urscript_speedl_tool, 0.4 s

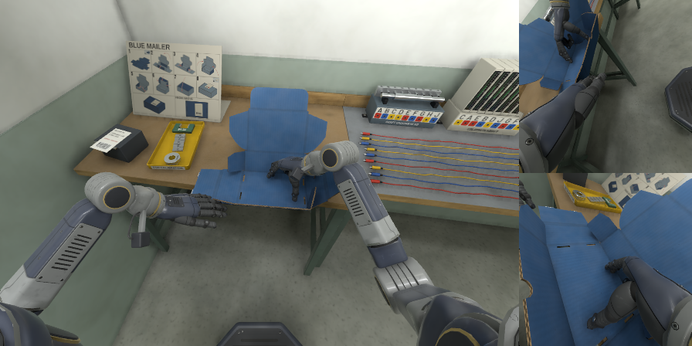R 75 538 428, -16 99 -7, -60 -4 80, 96, tips 15 -12 123, 24 106 124, 6 106 125, -10 40 66, -21 39 60. L -191 538 275, -7 100 -3, -88 -8 -47, 30, tips 56 -104 75, 27 -143 97, 4 -153 102, -17 -145 97, -39 -123 85. Base. Head 0 48. Camera 1404, 0 74 67, 100 0 0

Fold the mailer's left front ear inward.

speedl(in_tool([0.000, 0.001, 0.000, 0.00, 0.00, 0.00]), a=5) # right
rq_move(0) # right
set_thumb([0.000, 0.000, 0.000]) # right
set_index([0.000, 0.000, 0.000]) # right
set_middle([0.000, 0.000, 0.000]) # right
set_ring([0.000, 0.000, 0.000]) # right
set_little([0.000, 0.000, 0.000]) # right
speedl(in_tool([-0.102, -0.046, -0.043, 0.01, -0.03, 0.34]), a=5) # left
rq_move(177) # left
set_thumb([0.000, 0.000, 0.000]) # left
set_index([0.000, 0.000, 0.000]) # left
set_middle([0.000, 0.000, 0.000]) # left
set_ring([-0.003, -0.001, -0.002]) # left
set_little([0.000, 0.000, 0.000]) # left
set_base([0.000, 0.000, 0.000])
set_head([0.00, 0.00])
